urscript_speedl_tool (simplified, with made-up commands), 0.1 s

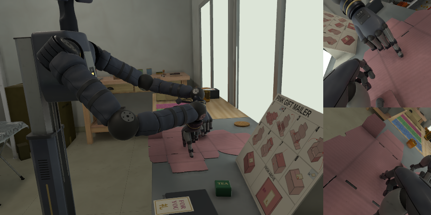R 91 430 1022, 1 100 -1, -16 1 99, 70, tips 15 -9 124, 15 108 123, 6 43 74, -10 40 66, -22 40 59. L 164 418 1147, 1 100 -9, -7 9 99, 28, tips 16 -17 106, 16 -77 108, 6 -43 74, -10 -41 66, -21 -39 59. Base. Camera 442, -1 22 97, 100 6 0

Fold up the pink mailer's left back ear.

right: speedl(in_tool([0.000, 0.000, 0.000, 0.00, 0.00, 0.00]), a=5)
right: rq_move(109)
right: set_thumb([0.000, 0.010, 0.003])
right: set_index([0.005, -0.014, 0.006])
right: set_middle([0.000, 0.000, 0.000])
right: set_ring([0.000, 0.000, 0.000])
right: set_little([0.000, 0.000, 0.000])
left: speedl(in_tool([0.135, 0.034, -0.072, 0.00, 0.00, 0.00]), a=5)
left: rq_move(177)
left: set_thumb([0.000, 0.000, 0.000])
left: set_index([0.000, 0.000, 0.000])
left: set_middle([0.000, 0.000, 0.000])
left: set_ring([0.000, 0.000, 0.000])
left: set_little([0.000, 0.000, 0.000])
set_base([0.000, 0.000, 0.00])
